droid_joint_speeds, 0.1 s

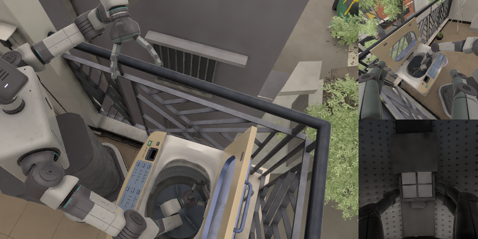R joints 59 49 -121 53 -70 -51 90, 635 -462 610, 97 0 -25, 0 100 -1, 71, tips 0 -46 145, 12 42 146, -12 42 147. L joints 104 10 -43 73 -74 90 -125, 483 -112 1365, -8 -79 -61, -96 22 -15, 126, tips 0 75 145, 12 -74 147, -12 -74 147. Torso joints 215. Camera 397 -613 2001, 18 39 -90, 90 -43 0

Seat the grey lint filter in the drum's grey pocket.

[0.57, 0.58, -0.15, 0.97, 0.29, 0.67, -0.60, 0.35, 0.000, 0.012, 0.000, 0.000, 0.000, 0.000, 0.000, 0.000, 0.000, 0.00, 0.00, 0.00, 0.00, 0.00, 0.00, 0.00, 0.00, 0.000, 0.000, 0.000, 0.000, 0.000, 0.000, 0.000, 0.000, 0.000, 0.000]
